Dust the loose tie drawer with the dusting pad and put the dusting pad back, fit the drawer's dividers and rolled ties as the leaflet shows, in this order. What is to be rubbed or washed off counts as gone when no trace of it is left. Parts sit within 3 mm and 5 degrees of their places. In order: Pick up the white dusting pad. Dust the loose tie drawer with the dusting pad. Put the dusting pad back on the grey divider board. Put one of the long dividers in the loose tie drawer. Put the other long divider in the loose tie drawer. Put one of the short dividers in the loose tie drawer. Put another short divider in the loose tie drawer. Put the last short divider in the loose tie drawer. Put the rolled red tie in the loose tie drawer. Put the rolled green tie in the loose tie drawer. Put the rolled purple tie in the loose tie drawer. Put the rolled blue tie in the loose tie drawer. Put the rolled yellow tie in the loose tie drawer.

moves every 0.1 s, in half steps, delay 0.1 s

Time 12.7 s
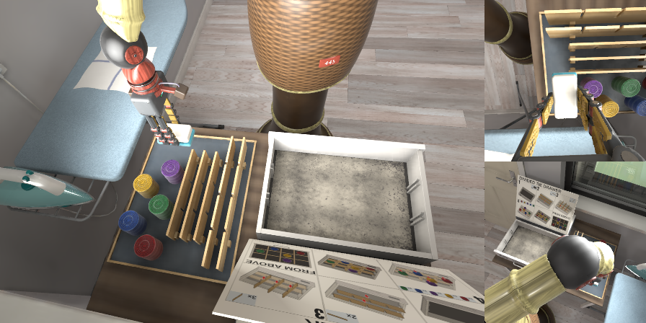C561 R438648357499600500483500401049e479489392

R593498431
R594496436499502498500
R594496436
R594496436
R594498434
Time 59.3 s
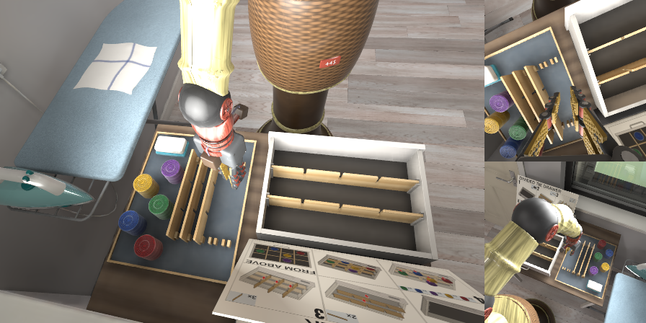C561 R475650321500600501588500453023e502493373

R435498500499466502500
R447498497499472502500
R465502500500480500500
R479502500499488502500
R489504503
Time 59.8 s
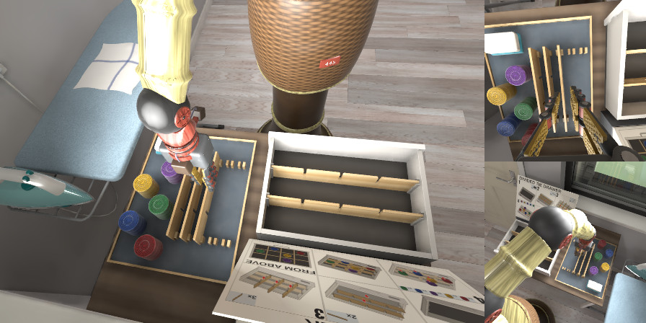C561 R459651320500600501598500479023e494497373

R496502501499498502500
hold
hold
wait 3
R503496503
hold
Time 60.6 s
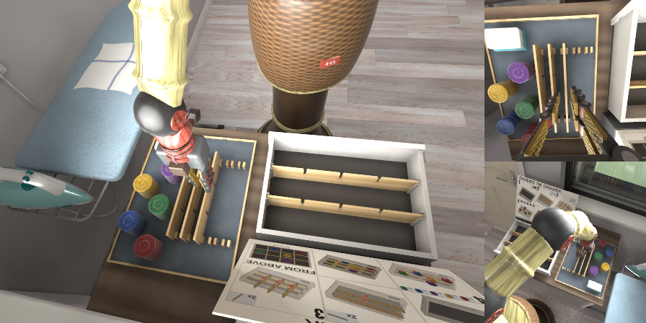C561 R457652320500600501598501482023e493498373

R503496503
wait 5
R501514496
R500532492
R500548492
R499550496498500499500
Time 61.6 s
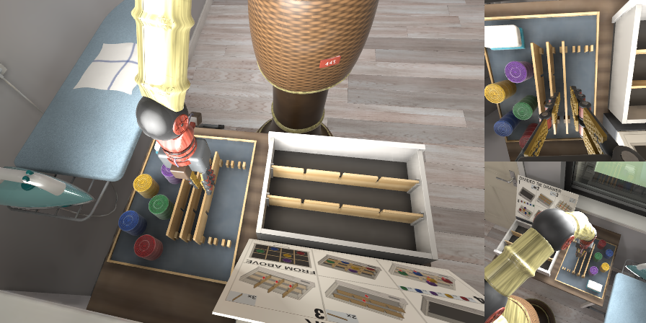C561 R458655319500600501598500482023e492501371

R502548501
R501540504
R501522502
hold
hold
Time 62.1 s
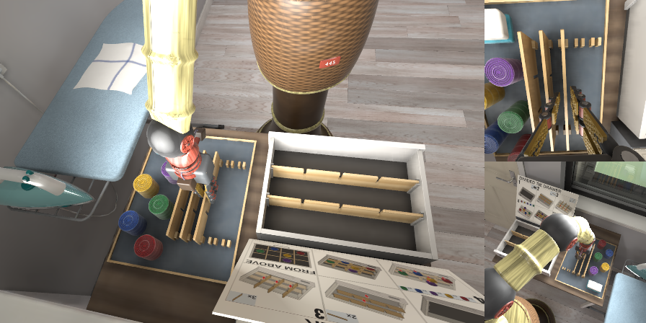C561 R457667319500600501598500482023e490510368

R501494502499500502477
R501496502
R501496502500500500500
hold
hold
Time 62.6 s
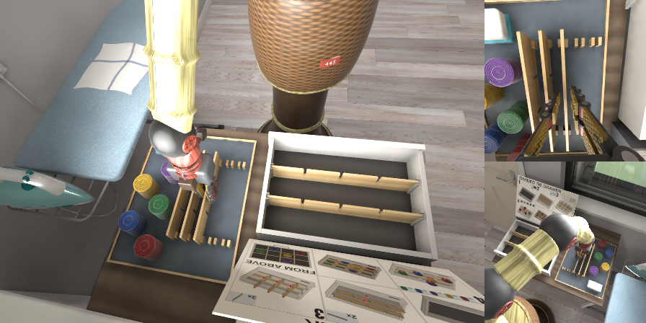C561 R458667319500600500598501482021e490510368

hold
hold
hold
hold
hold
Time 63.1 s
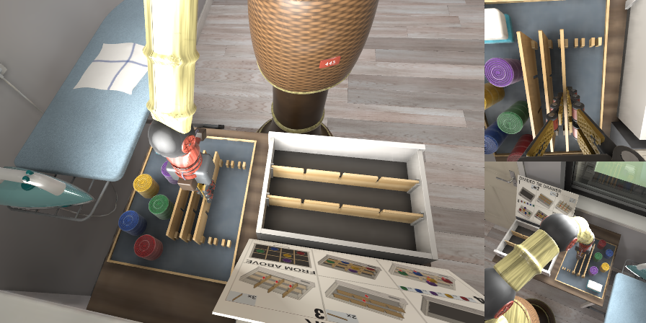C561 R457667319500600500598500482005e490510368

R501478502
R501456502
R502426501
R505410504
R517400505
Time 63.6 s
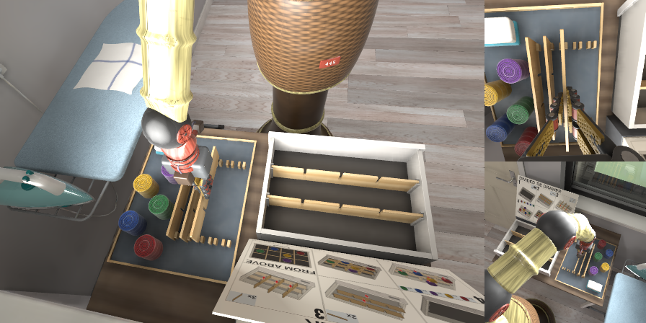C561 R458657318499600500598501482005e491504370

R536406511
R570438516
R599474518
R618496518
R618498509
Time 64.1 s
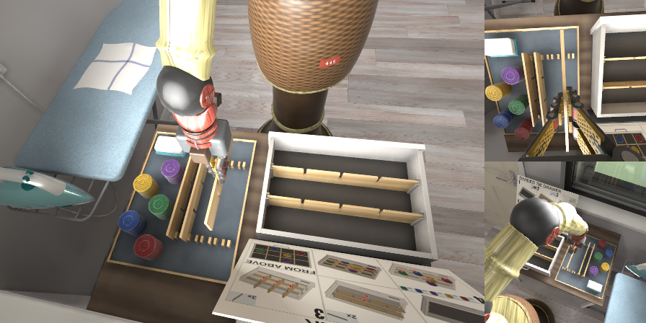C561 R470642321499600500598501482005e502488376

R616496501
R616496496
R615496490
R618498488
R618498487
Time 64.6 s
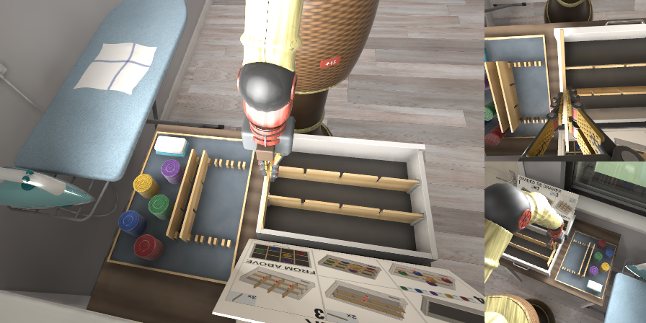C561 R500642320499600500598501482005e518484374

R617496486
R617496486
R617496486
R617496486
R617496486
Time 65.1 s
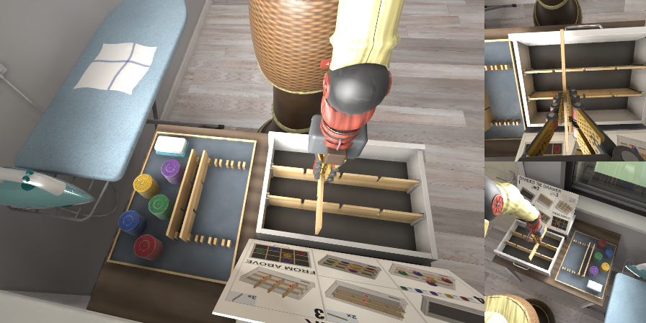C561 R533642316499600500598501482005e536483372

R617496486
R615498485
R604498486
R588500490
R562504493
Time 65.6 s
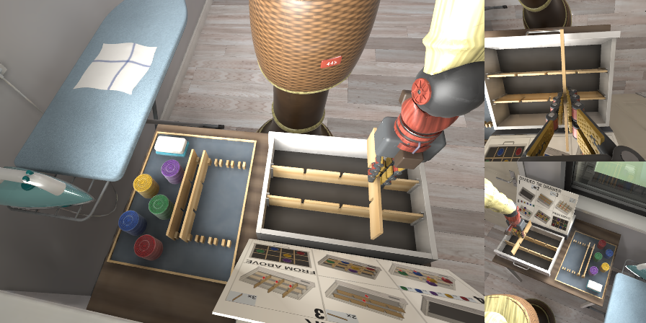C561 R561642312498600500598502482005e552485370

R535508495
R513510498
R502508499
hold
hold
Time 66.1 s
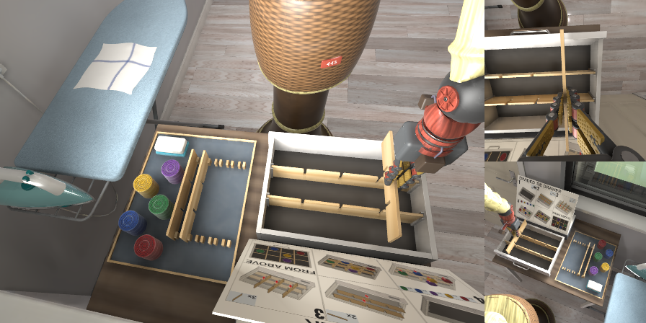C561 R568645311499600500598501482005e558488369

R499496502
hold
hold
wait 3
R494496500
hold
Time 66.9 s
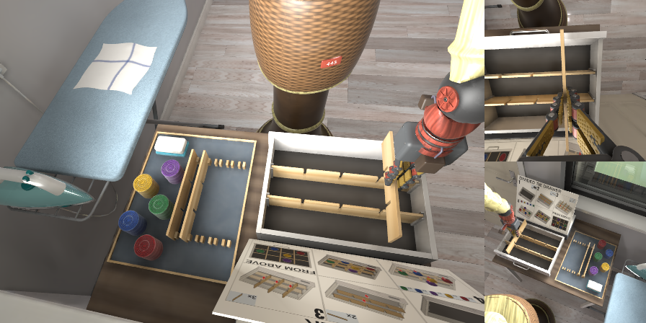C561 R569645311499600500598501482005e558488369

hold
R498498501
hold
hold
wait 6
R498506501
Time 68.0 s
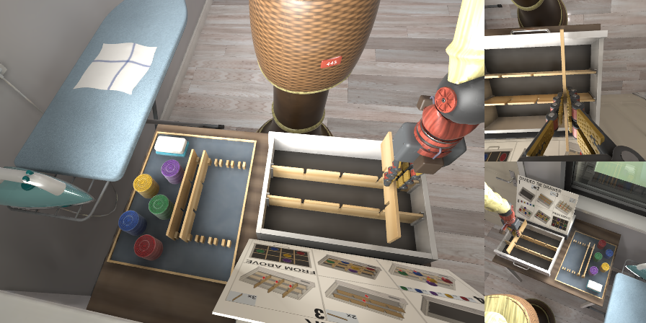C561 R568645311499600500598501482005e557488368

R498518501
R498526501
R498528501
R497526503
R497526503
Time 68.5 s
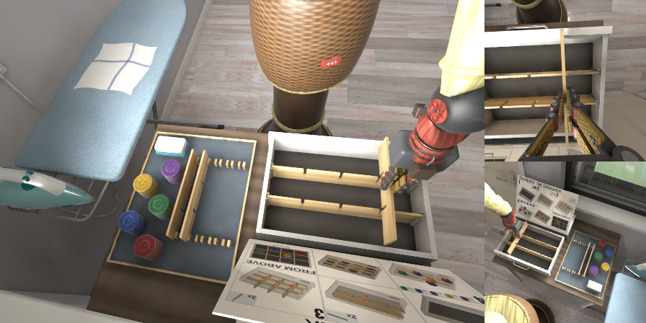C561 R568651311499600500598501482005e558492366

R498526501
R498526501
R497528503
R498526501
R498528501
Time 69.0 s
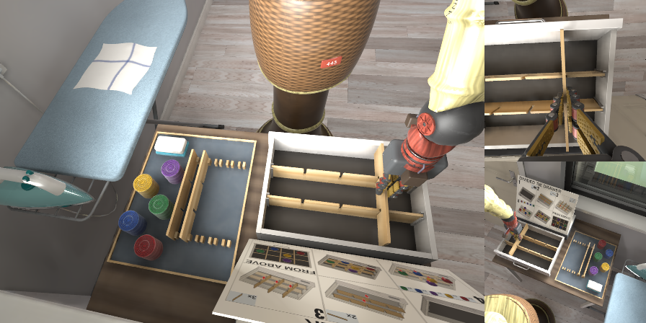C561 R568659311499600500598501482005e558497363

R498530501
R497528503
R497522503
R498510501
hold
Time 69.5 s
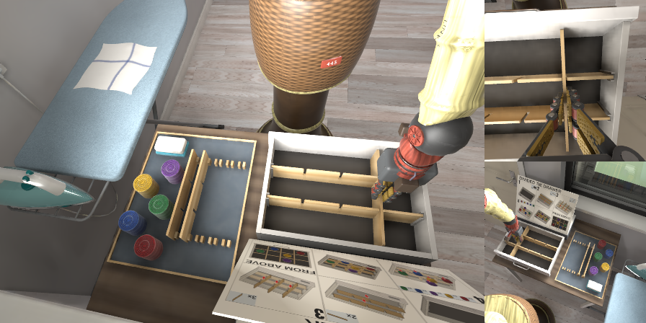C561 R568666311499600500598501482005e559504360

hold
R498496501
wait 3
R498496501500500500514
hold
hold
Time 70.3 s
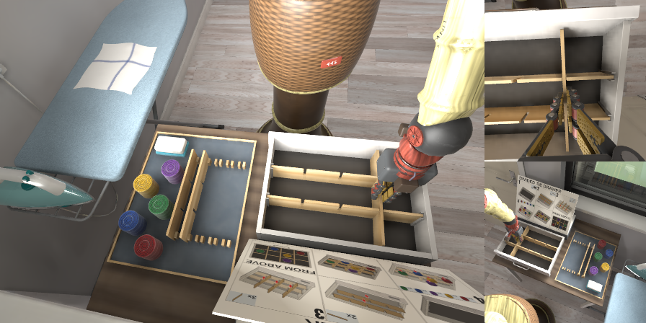C561 R568666311500600500598501482005e559504360

hold
hold
hold
R499498502
hold
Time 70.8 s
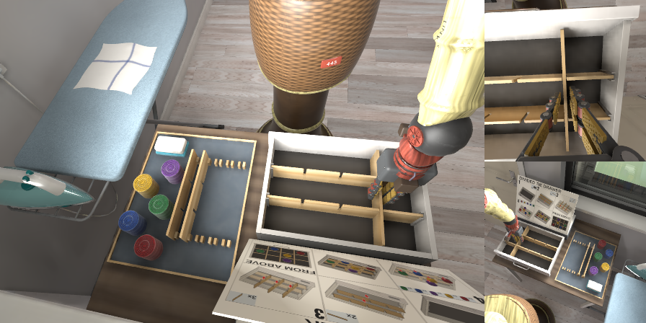C561 R568666311499600500598501482020e559504360

R499492502
R498476501
R498458501
R496436501
R480428505
R444434507
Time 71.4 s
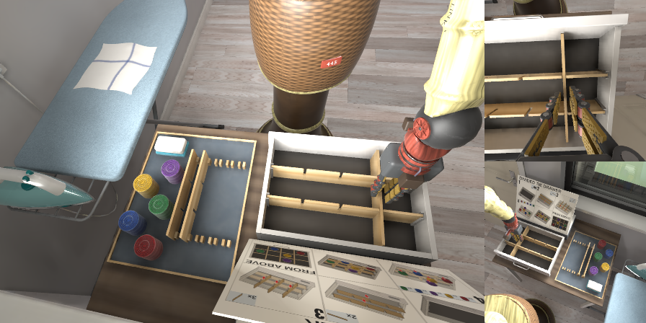C561 R568661311499600500598501482020e558498362

R409456511500500500503
R388478511
R382494512
R382498512
R385498510
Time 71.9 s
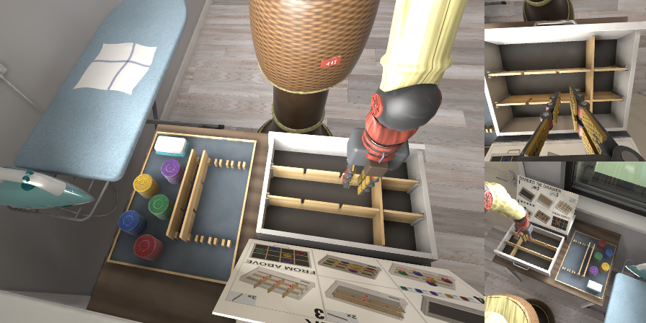C561 R546650313500600500598500482021e544490367

R385496510
R384496512
R384496512
R384496512
R385498510
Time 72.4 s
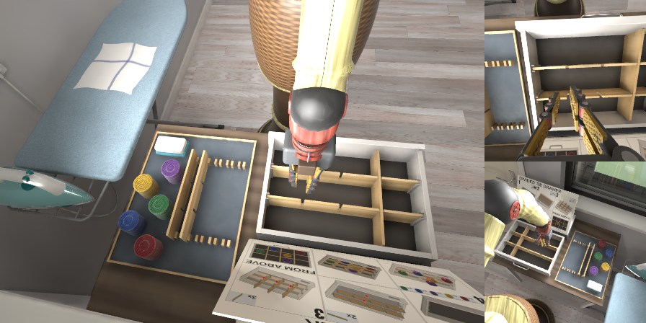C561 R519650315501600500598499482023e526489368

R385498510
R384498512
R384496512
R386496513
R386496513
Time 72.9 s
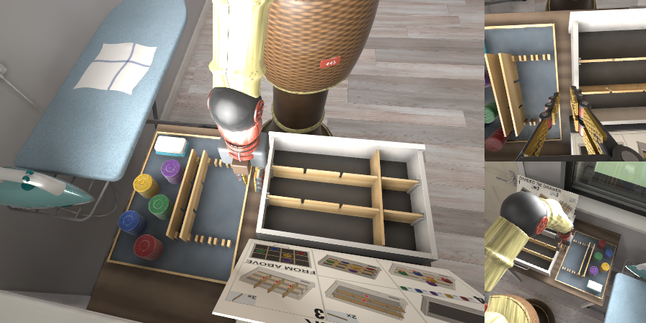C561 R489650318501600500598499482023e508492371

R386496513
R390496512
R401498511
R421498508
R446502507
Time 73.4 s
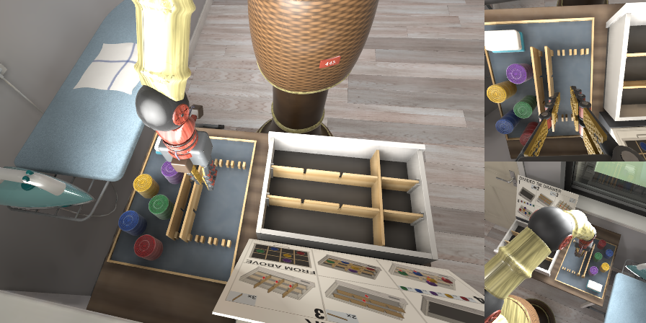C561 R457650321501600500598499482023e493496374

R470502504
R486506504
R495504503
hold
hold
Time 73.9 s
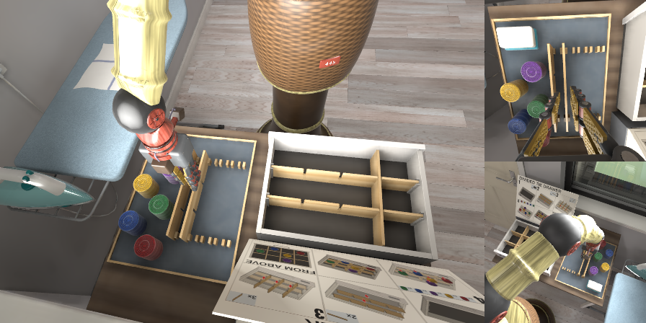C561 R449652322500600500598500482023e488500375

R501496502
hold
hold
hold
hold
R505496504
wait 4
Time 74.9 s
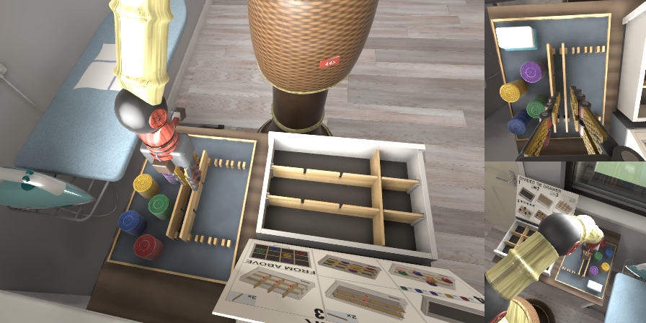C561 R449652322500600500598500482023e488500375

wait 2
R501512496
R500530492
R500548492
R499552496
R502548501
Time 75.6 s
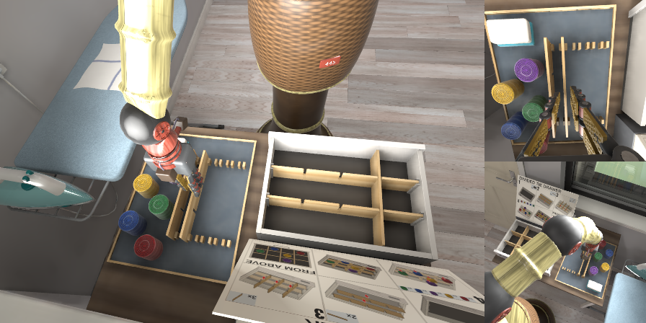C561 R449658320500600500598500482023e487505372

R501538502
R501520504
hold
hold
R502496501499498502477
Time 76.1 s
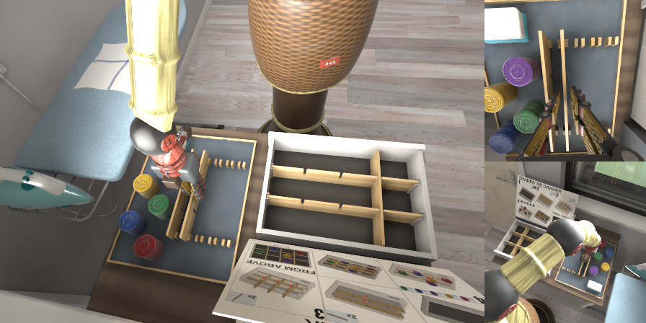C561 R449667320500600500598500482023e485511370

hold
R501496502500500500500
hold
hold
hold
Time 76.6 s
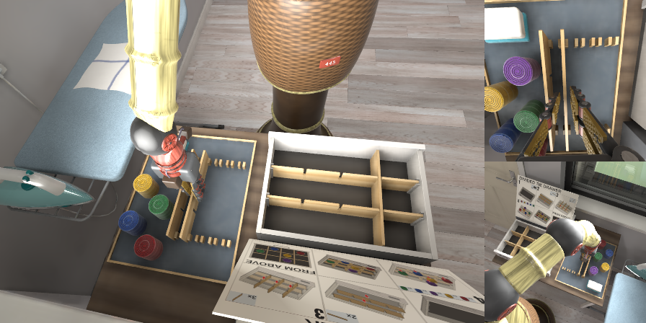C561 R449667320499600500598501482022e485511370

hold
hold
hold
hold
hold
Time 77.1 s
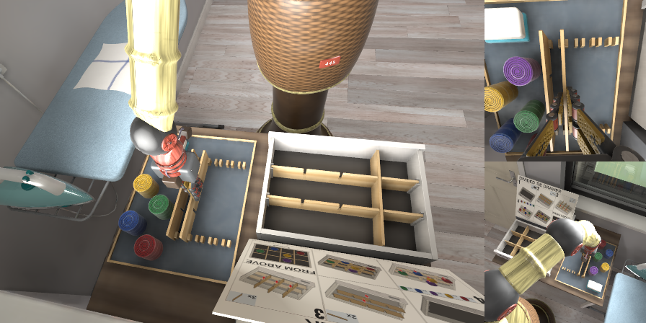C561 R449667320499600500598501482005e485511370

hold
R502478501
R502458501
R502430501
R507414506
R517400505
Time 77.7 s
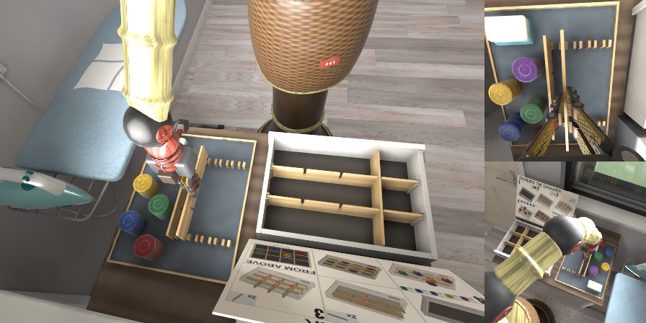C561 R449658320499600500598501482005e487506372

R536406506
R568438509
R599472512
R615494513
R616496509
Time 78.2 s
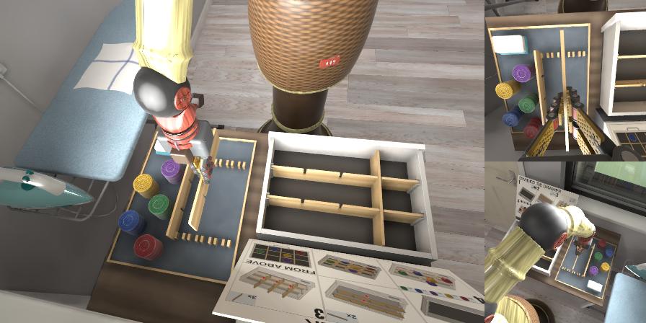C561 R464642322499600500598501482005e497490377

R615498506
R614496502
R613496497
R615496492
R615498490
